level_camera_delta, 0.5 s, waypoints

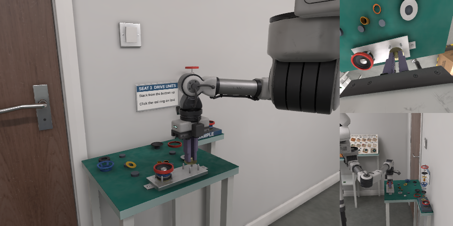R 59 299 703, 0 100 0, 83 0 55, 12. Base. Camera 354, 0 22 98, 100 2 0

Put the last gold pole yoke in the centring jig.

R501515499500500500497 B500500500
